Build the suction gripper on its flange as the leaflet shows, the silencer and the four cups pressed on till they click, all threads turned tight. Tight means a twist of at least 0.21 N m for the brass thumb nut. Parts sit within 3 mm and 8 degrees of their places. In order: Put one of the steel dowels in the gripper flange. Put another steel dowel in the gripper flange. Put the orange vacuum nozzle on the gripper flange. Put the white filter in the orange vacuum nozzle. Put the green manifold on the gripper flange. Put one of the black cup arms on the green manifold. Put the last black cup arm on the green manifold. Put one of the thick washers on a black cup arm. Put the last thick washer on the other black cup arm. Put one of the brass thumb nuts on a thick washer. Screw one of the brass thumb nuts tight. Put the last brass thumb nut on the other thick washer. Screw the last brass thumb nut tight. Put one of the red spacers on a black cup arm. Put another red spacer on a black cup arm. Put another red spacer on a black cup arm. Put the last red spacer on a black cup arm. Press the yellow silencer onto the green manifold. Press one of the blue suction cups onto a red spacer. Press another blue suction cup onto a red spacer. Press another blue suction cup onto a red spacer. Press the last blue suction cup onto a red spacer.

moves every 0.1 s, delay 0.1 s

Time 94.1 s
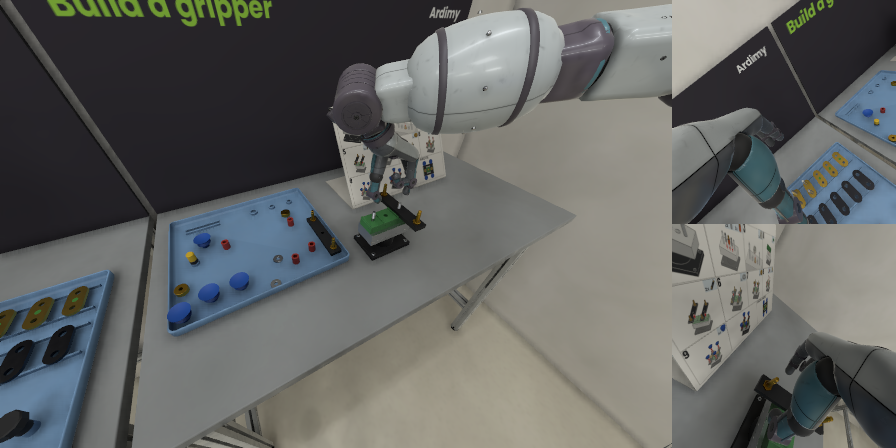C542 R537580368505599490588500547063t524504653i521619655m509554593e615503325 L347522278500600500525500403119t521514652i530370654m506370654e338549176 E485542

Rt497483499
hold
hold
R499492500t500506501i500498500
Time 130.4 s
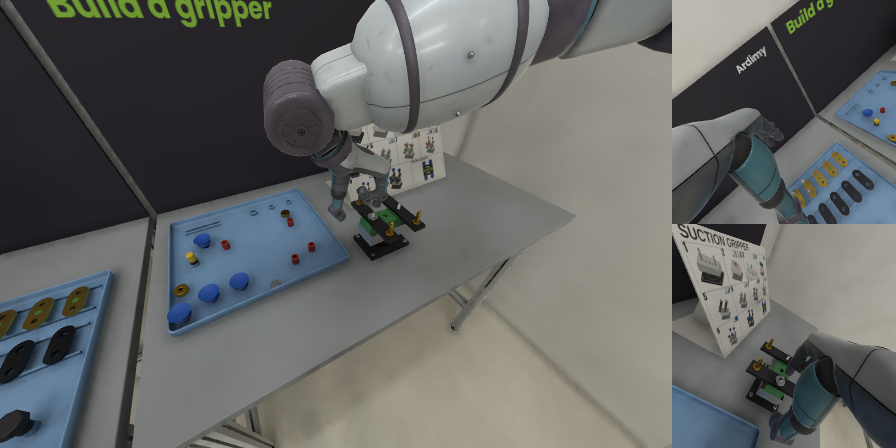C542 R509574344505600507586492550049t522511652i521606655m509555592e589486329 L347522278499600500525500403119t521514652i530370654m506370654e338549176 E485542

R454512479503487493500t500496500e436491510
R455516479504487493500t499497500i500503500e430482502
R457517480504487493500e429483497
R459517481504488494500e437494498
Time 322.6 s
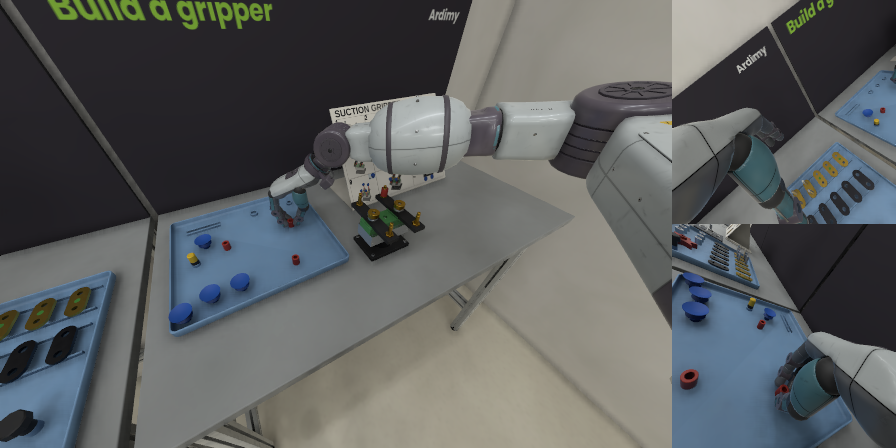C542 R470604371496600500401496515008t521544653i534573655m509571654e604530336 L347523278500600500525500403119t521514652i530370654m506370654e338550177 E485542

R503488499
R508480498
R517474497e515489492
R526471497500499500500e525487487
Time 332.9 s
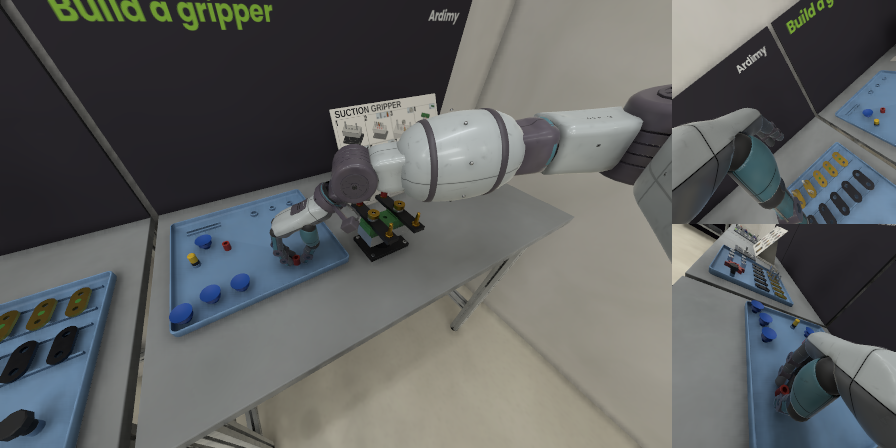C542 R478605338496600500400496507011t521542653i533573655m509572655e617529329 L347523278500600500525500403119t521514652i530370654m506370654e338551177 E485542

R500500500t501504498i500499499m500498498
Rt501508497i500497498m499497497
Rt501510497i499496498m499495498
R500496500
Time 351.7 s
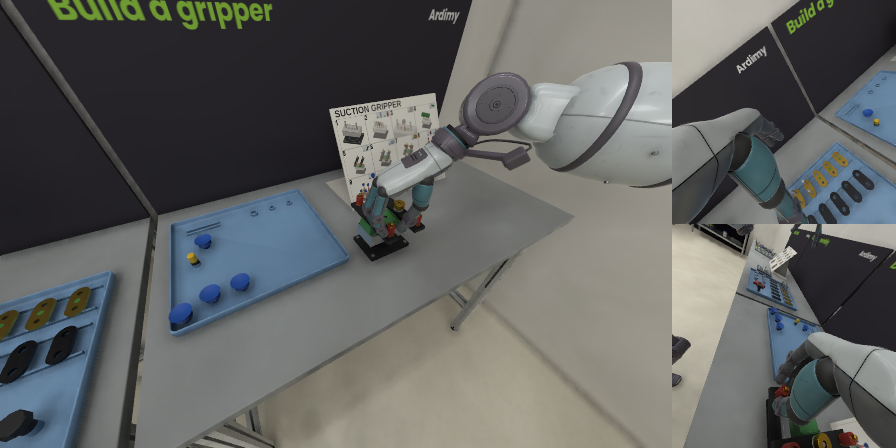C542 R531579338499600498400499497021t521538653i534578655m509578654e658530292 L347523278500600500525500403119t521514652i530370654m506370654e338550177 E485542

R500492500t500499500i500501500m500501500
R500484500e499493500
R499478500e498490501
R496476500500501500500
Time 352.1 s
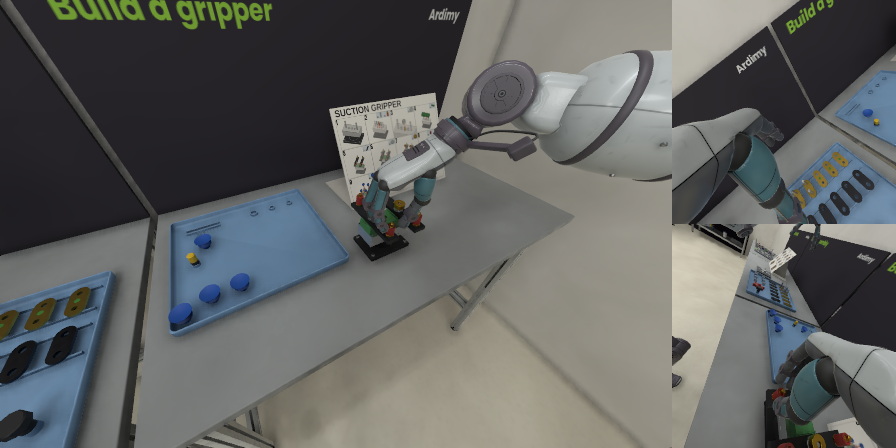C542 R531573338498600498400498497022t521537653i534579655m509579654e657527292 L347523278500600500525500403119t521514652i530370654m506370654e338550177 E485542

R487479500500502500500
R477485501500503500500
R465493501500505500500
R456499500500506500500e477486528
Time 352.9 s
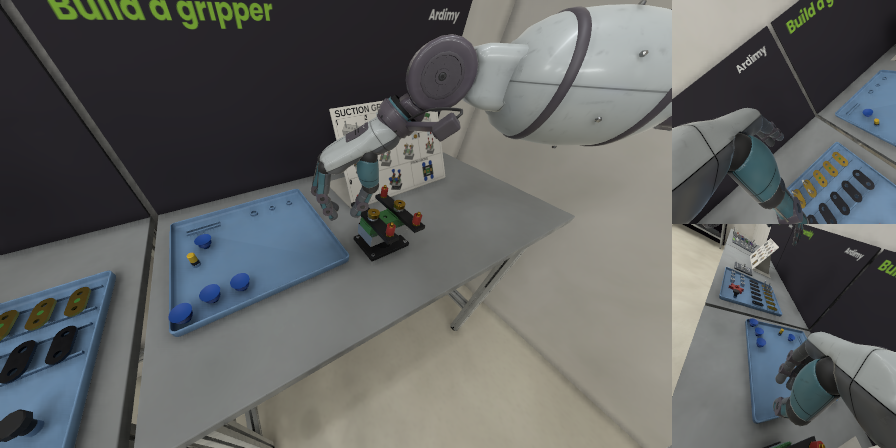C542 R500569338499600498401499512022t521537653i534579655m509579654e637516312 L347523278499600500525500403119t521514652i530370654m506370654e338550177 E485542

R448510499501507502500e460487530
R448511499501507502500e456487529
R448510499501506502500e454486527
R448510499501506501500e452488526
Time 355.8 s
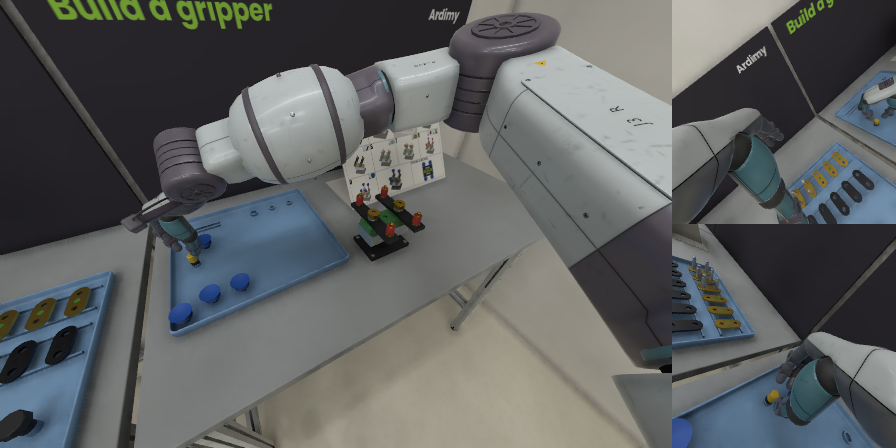C542 R418594336495600502413495548022t521537653i534579655m509579654e554514343 L347523278500600500525500403119t521514652i530370654m506370654e338550177 E485542

R499515498e498509502
R500514499e499510502
R500509500e499506501
R500509500e499506501
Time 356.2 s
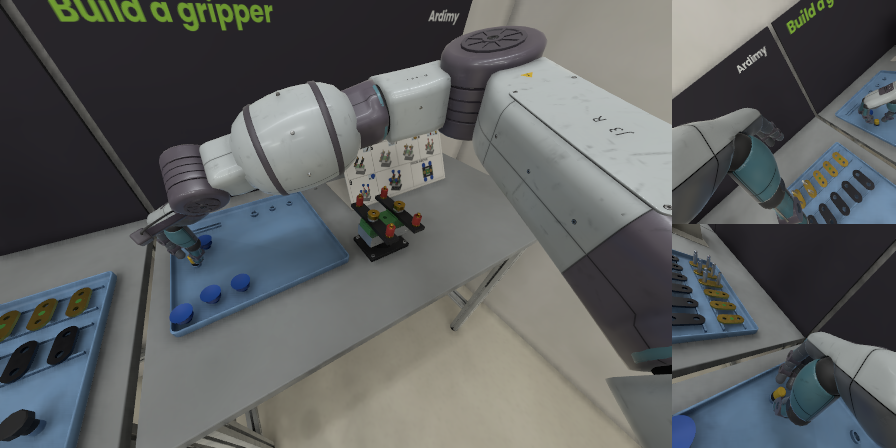C542 R417600336495600502413495548022t521537653i534579655m509579654e553517344 L347523278500600500525500403119t521514652i530370654m506370654e338551177 E485542

Re499500500
R500501500
hold
hold
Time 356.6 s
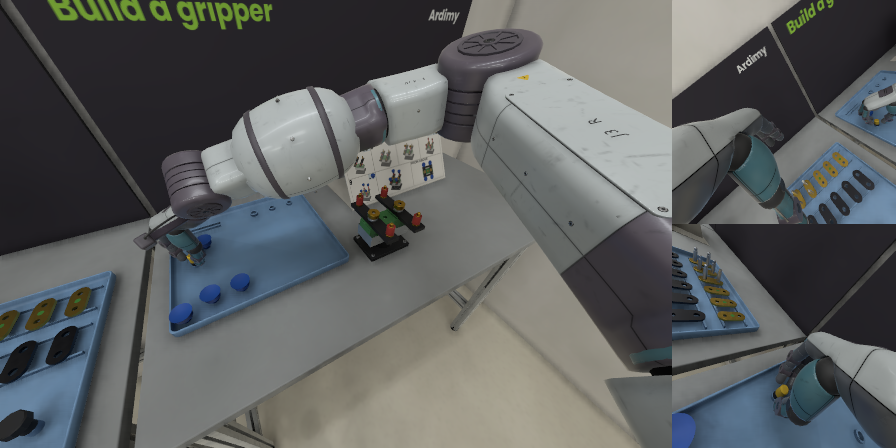C542 R417601336495600502413495548022t521537653i534579655m509579654e553518344 L347523278500600500525500403119t521514652i530370654m506370654e338551177 E485542

Rt500501500i500497500m500498500
Rt500505500i500494500m500495500
hold
Rt500504500i500494500m500495500
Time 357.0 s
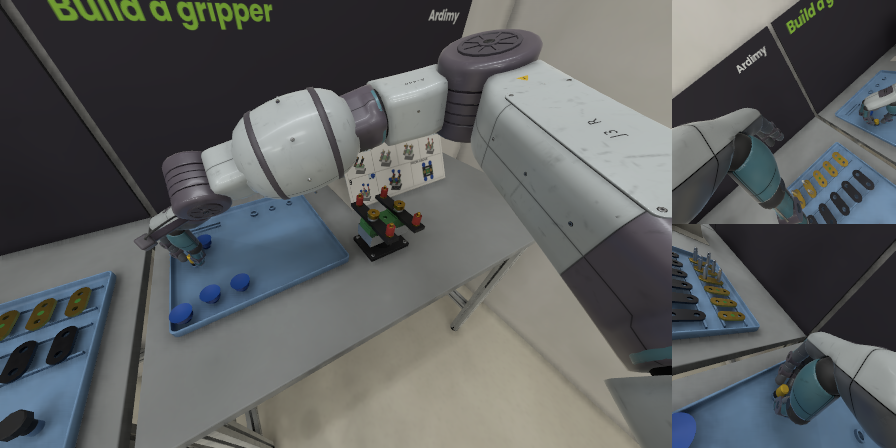C542 R417601336495600502413495548015t521540653i534574655m509575654e553517344 L347523278500600500525500403119t521514652i530370654m506370654e338551177 E485542

Rt500504500i500494500m500495500
Rt500504500i500494500m500495500
Rt500499500i499498499m500495500
Rt500501500i499497499m500499500
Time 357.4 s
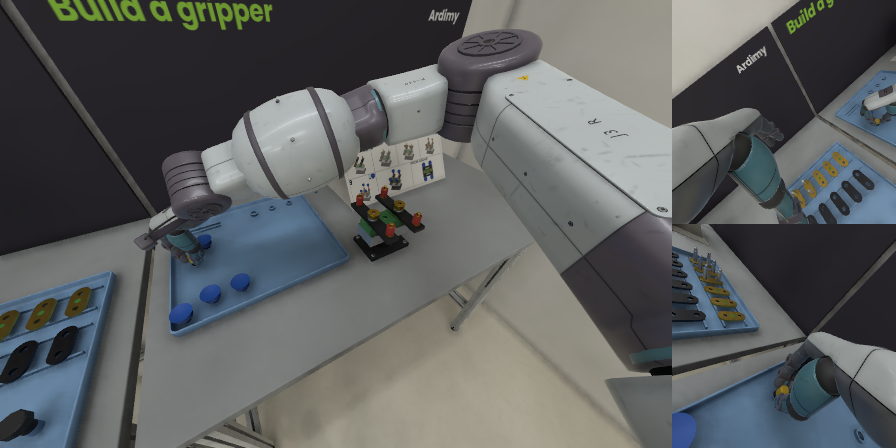C542 R417601336495600502413495548009t521542654i534570655m509571655e553517344 L347523278500600500525500403119t521514652i530370654m506370654e338551177 E485542

Rt501508497i499495498m499497498
Rt502516495i499492497m499496497
R500499500t502514496i499493498
R501492500
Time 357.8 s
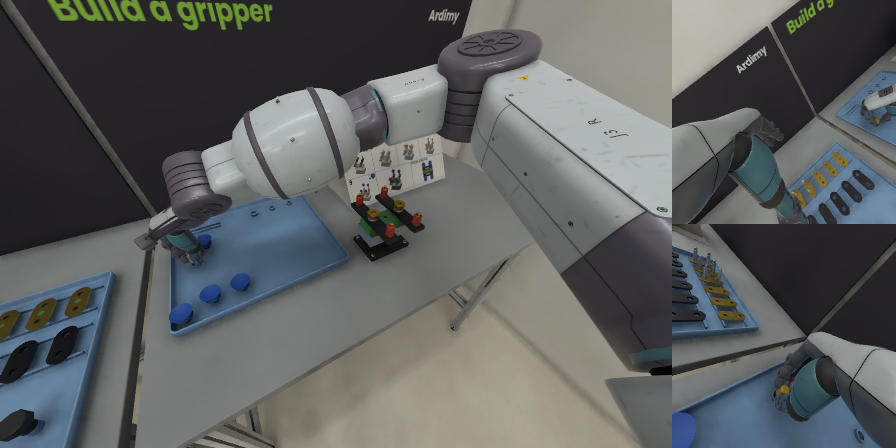C542 R417601336495600502413495548006t521543653i534569655m509570654e553517344 L347523278500600500525500403119t521514652i530370654m506370654e338551177 E485542

R503484500m500496498
R513478502500501500500i498492497
R524475504500503500500
R537476506500505500500t501513496i498491497m500495498e537483495
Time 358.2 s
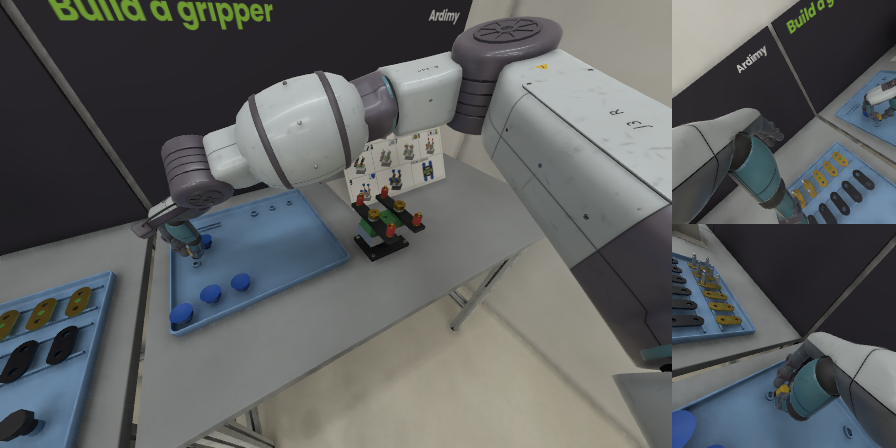C542 R423593337495600503414494550005t521544653i535569655m509570654e560513343 L347523278500600500525500403119t521514652i530370654m506370654e338551177 E485542

R546480507500506500500e544484493
R550483508500506500500t502515495i497490496m500494497e548487491
R551485509499507499500t503516495e551491490
R552487509499507499500e550492487
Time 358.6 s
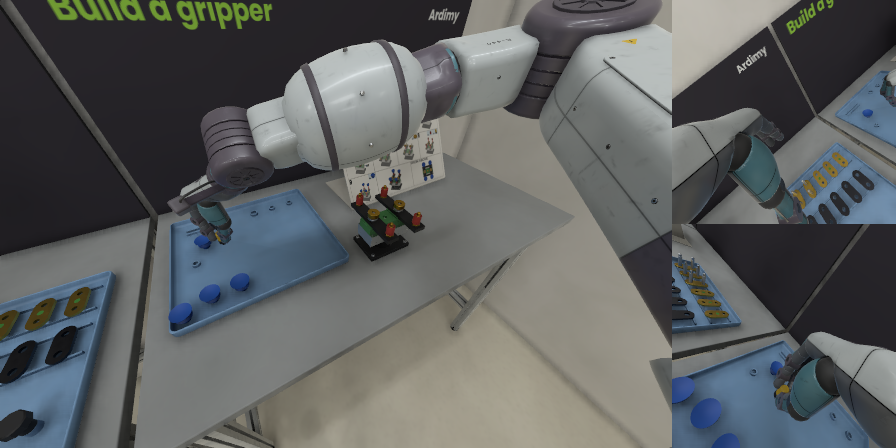C542 R443585340495600503419494558005t521544653i534569655m509570654e580508340 L347523278500600500525500403119t521514652i530370654m506370654e338551177 E485542

R551488509500507499500e550495486
R552489509500507499500e550496483
R552488509500507499500e550495480
R552488508499507499500e550498478
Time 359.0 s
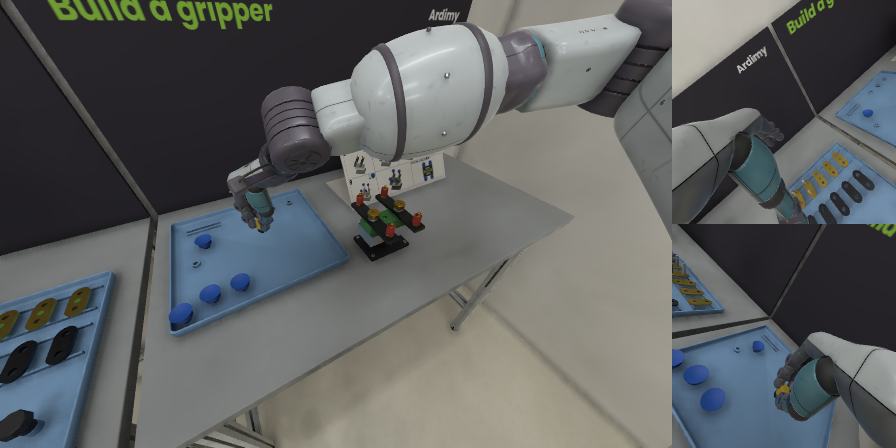C542 R466579344495600504425494566005t521544653i534569655m509570654e602506332 L347523278500600500525500403119t521514652i530370654m506370654e338550177 E485542

R552488509499507499500e549500476
R553489510500507499500e550501473
R552489509500506499500e548503471
R552488509500507499500e545506470
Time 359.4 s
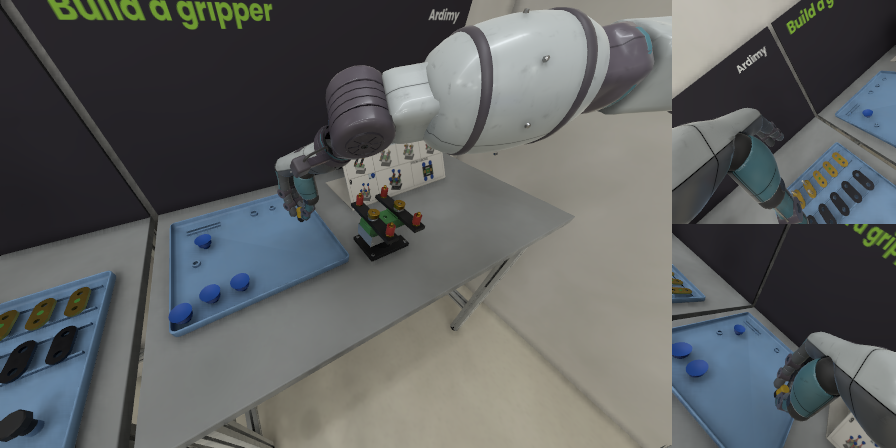C542 R491574348496600504433494574005t521544653i534569655m509570654e624507321 L347523278500600500525500403119t521514652i530370654m506370654e338551177 E485542

R552488509499507499500e544508468
R552489509499507499500e543509466
R552491510500507499500e540514466
R551493510500507499500e538517466
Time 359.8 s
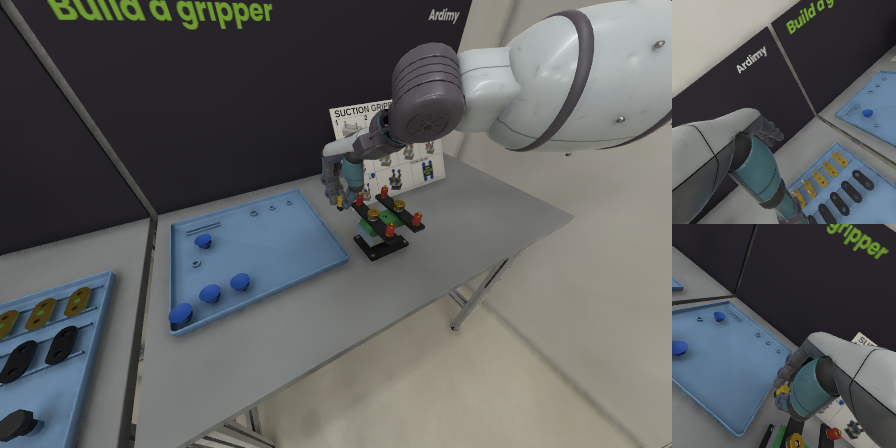C542 R510570352496600504440494580005t521544653i534569655m509570654e642512306 L347523278500600500525500403119t521514652i530370654m506370654e338551177 E485542

R548497509500506499500e533524469
R542504507500506499500e528526473
R535510506500505499500e521520477
R523515504500503499500t503514496i498491497m499495498
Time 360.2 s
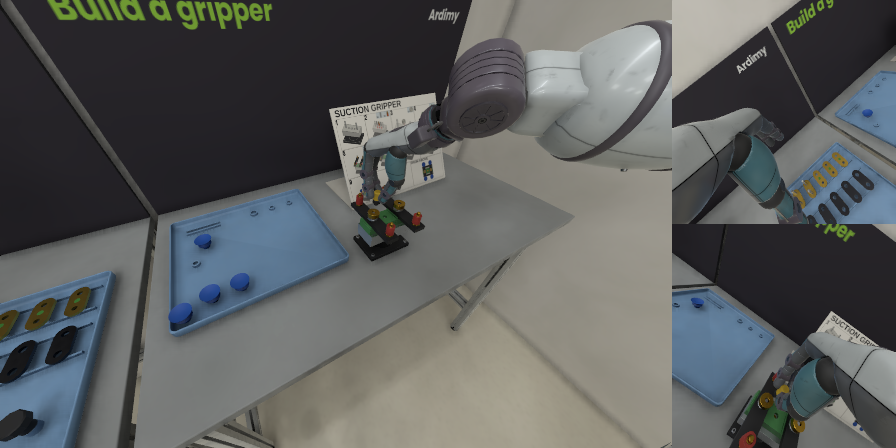C542 R529571355497600505447494584005t521544653i534569655m509570654e655522294 L347523278500600500525500403119t521514652i530370654m506370654e338551177 E485542

R512518502t503511497i498492498m499497499
R505517501i498492497
R501512501
R500506500
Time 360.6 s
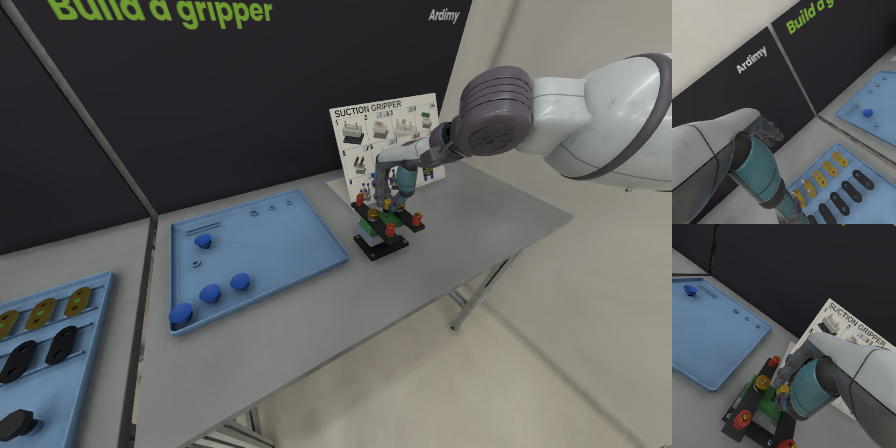C542 R532577355497600505448495585005t521544653i534569655m508570654e657525292 L347523278500600500525500403119t521514652i530370654m506370654e338550177 E485542

R500501500500501500500
hold
hold
Rt503512496i498491497m500496498
hold
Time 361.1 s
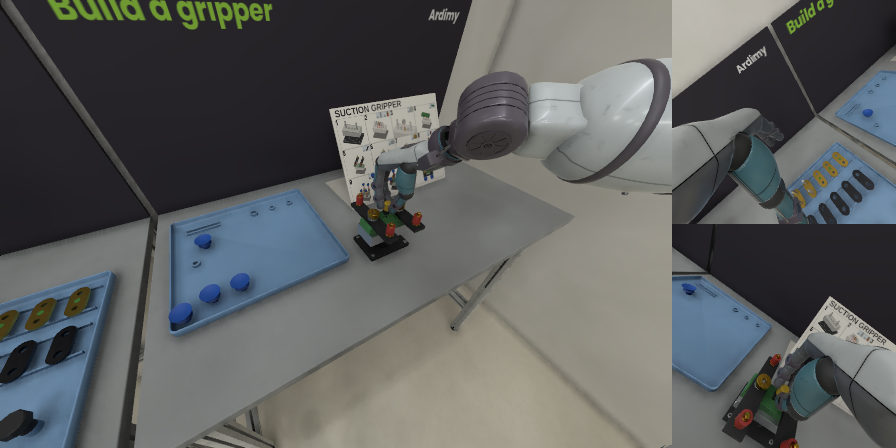C542 R532578356497600505448495585005t521544653i534570655m508570654e657525292 L347523278500600500525500403119t521514652i530370654m506370654e338550177 E485542

Rt503513496
Ri498490496m500495498
hold
hold
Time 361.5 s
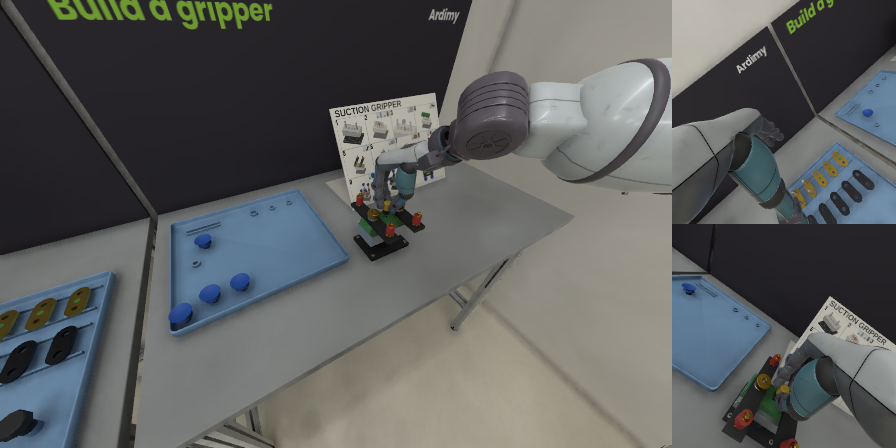C542 R532578356497600505448495585005t521544653i535569655m509570654e657525292 L347523278500600500525500403119t521514652i530370654m506370654e338550177 E485542

R500502501499500501500i497491497
R500504501
R500506501
R500506500
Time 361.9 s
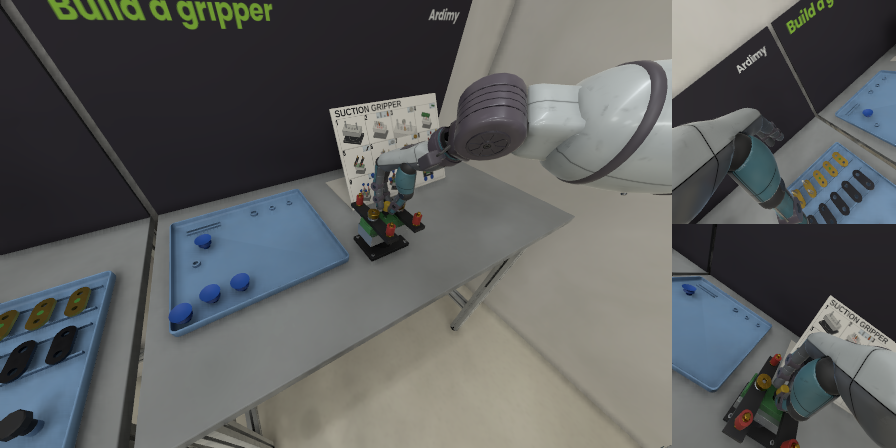C542 R532579356496600504448495585005t521544653i534570655m509570654e657526292 L347523278500600500525500403119t521514652i530370654m506370654e338550177 E485542

R500506500
R500505500
R500503500
hold
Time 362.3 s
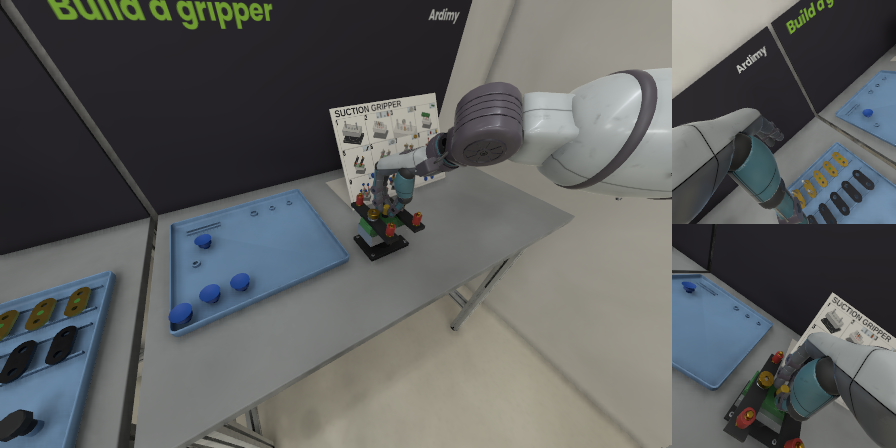C542 R532581356496600504448495586005t521544653i534570655m509570654e657526292 L347523278500600500525500403119t521514652i530370654m506370654e338550177 E485542

hold
R500503500
R500505500
R500507500t503514496i498489496
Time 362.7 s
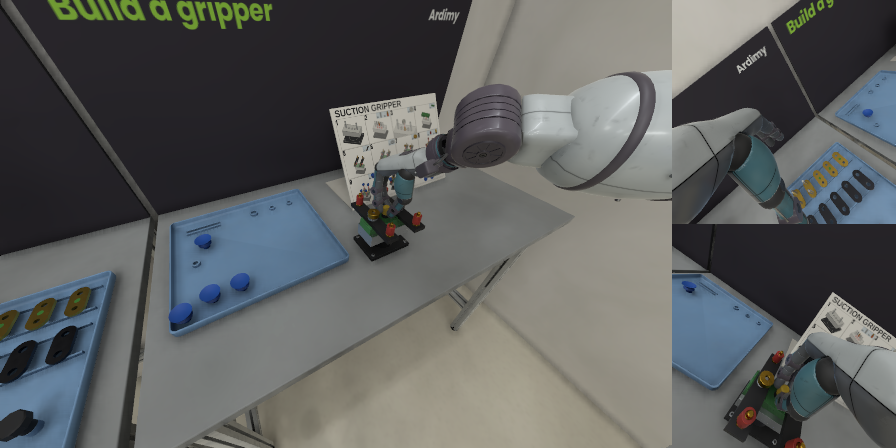C542 R532581356496600504448494585005t521544653i534570655m509569654e657527292 L347523278500600500525500403119t521514652i530370654m506370654e338550177 E485542

R500509500t503516495m500495498
R501510500
R500511500i497489496
R500511500t502516495i497491496m500494497
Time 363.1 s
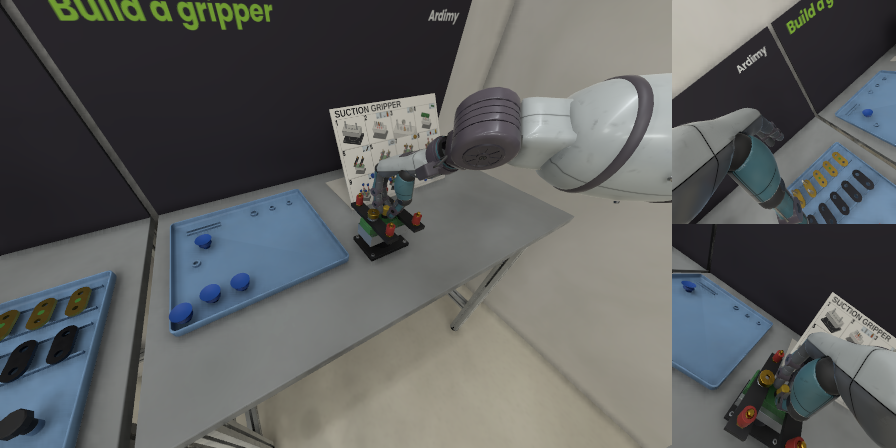C542 R532582356496600505449494586004t521544652i534569655m509569653e657527292 L347523278500600500525500403119t521514652i530370654m506370654e338551177 E485542

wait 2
R500507500
R500503500
R500500500
R500497500
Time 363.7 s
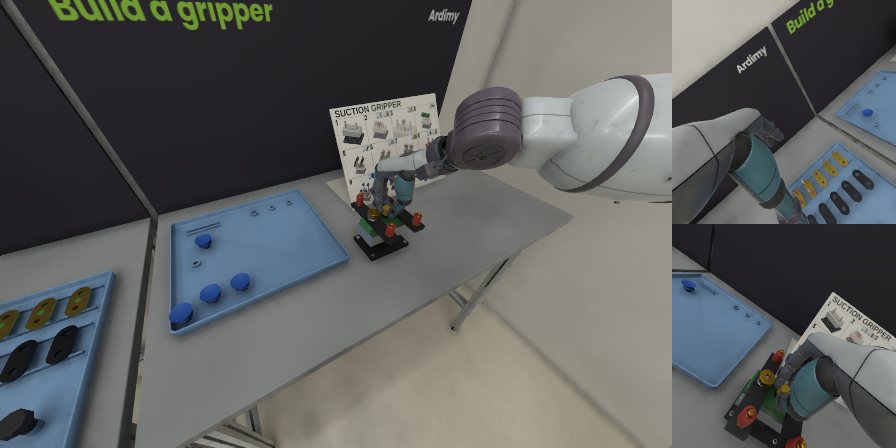C542 R532582356496600504449494586005t521545652i534570655m509570653e657527292 L347523278500600500525500403119t521514652i530370654m506370654e338550177 E485542

hold
Rt502513496i498490497m499494498
Rt502515495m499493497
hold
Rt502512497i498492498m500495498
Rt501504499i499498499m500498499
Rt500499500i500501500m500501500
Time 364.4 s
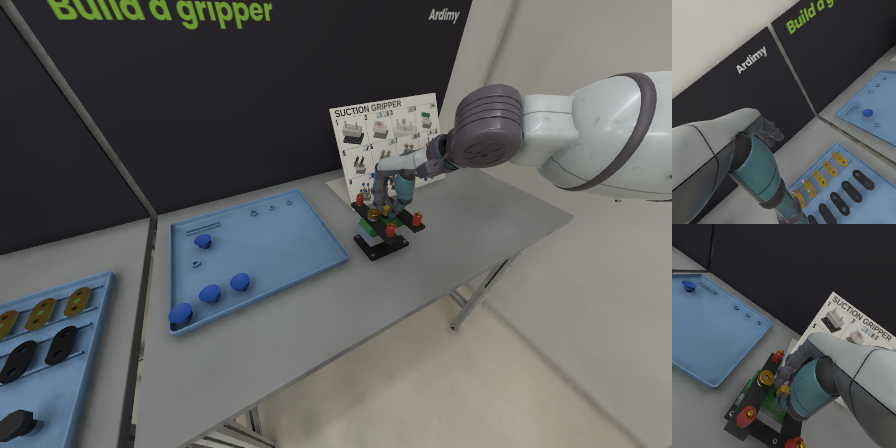C542 R532581356496600504448495586006t521544653i535570655m509570654e657527292 L347523278500600500525500403119t521514652i530370654m506370654e338550177 E485542

hold
Ri500501500m500501500
Rt500499500m500501500
Rt500497500i500503500m500503500
Rt500494500i500508500m500507500
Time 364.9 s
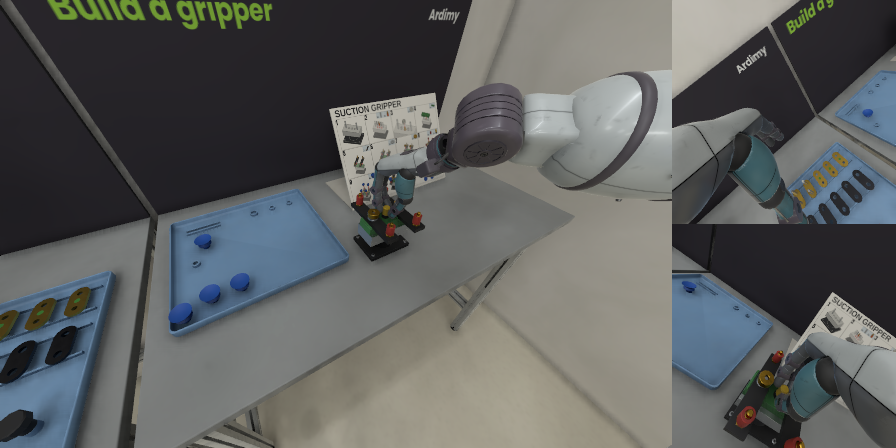C542 R532581356496600504448495586010t521542653i535572655m509572654e657527292 L347523278500600500525500403119t521514652i530370654m506370654e338550177 E485542

Ri500509499m500508500
Rt501498500i499505499m500504500
Ri499500499
hold
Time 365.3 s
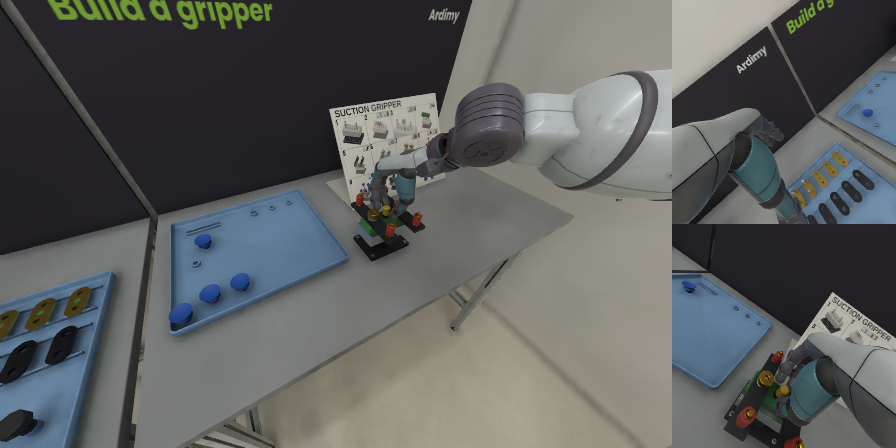C542 R532581356496600504448495586021t521538653i534579654m509578654e657527292 L347523278500600500525500403119t521514652i530370654m506370654e338550177 E485542

hold
R500492500t500495500i500504500m500504500e500493499
R499484500t500492500i500508500m500508500
R497479499500499501500t500489500i500511500m500511500
R494480497499498500500t500489500i500511500m500511500
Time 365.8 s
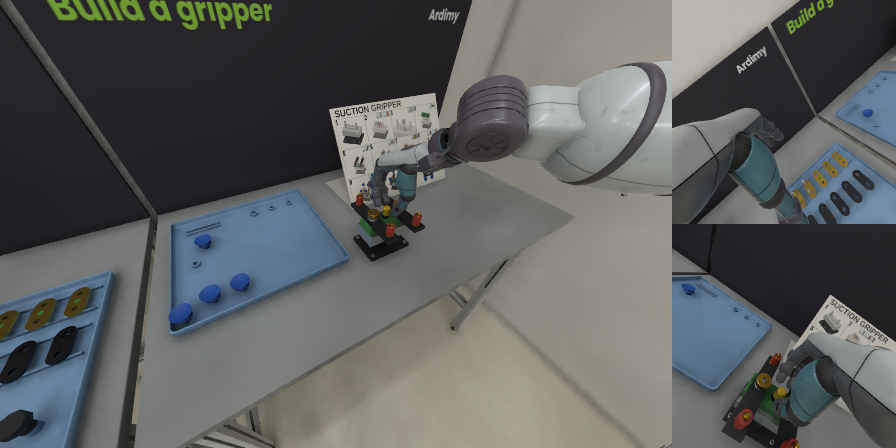C542 R532577356496600504448495585031t521532653i534584654m509584654e657524292 L347523278500600500525500403119t521514652i530370654m506370654e338551177 E485542

R484483494500496500500
R473489489500494500500
R463496484500491500500e481485522
R457501481500490500500
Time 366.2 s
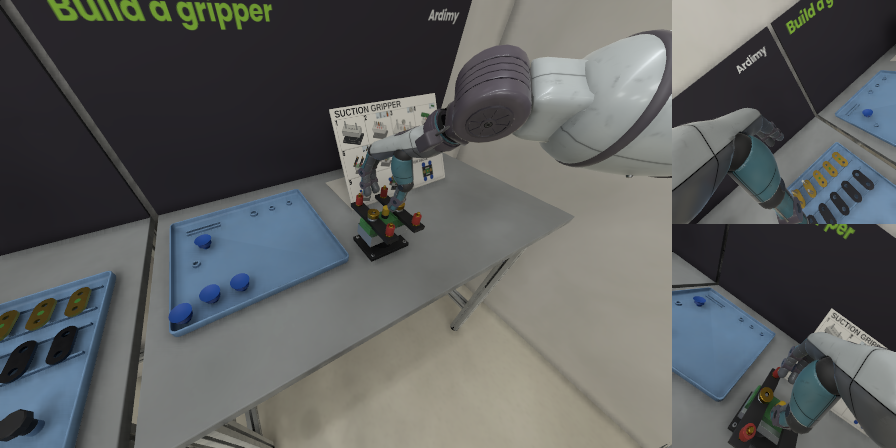C542 R521570351496600503441495580049t521523653i534593654m509593654e651519298 L347523278500600500525500403119t521514652i530370654m506370654e338550177 E485542

R454505480500489500500
R453508479500489500500
R453509479500489500500e467488531
R453510479500489501500e466488529
